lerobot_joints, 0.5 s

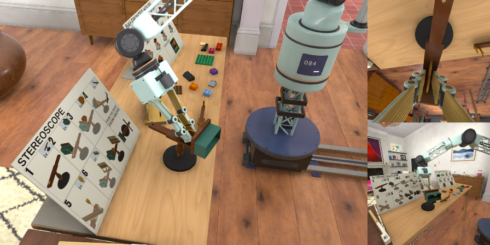R joints 46 68 53 37 80 -126, 845 -548 148, 24 59 -77, -92 39 1, 19. Torso joints 153. Camera 1550 -472 822, -74 -10 -66, -15 99 2
{"j1.pos": 45.6, "j2.pos": 67.7, "j3.pos": 52.6, "j4.pos": 36.6, "j5.pos": 80.2, "j6.pos": -125.9, "grip.pos": 11, "t1.pos": 153.2}

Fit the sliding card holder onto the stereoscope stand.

{"j1.pos": 48.3, "j2.pos": 63.4, "j3.pos": 58.2, "j4.pos": 39.7, "j5.pos": 79.1, "j6.pos": -125.8, "grip.pos": 12, "t1.pos": 153.3}
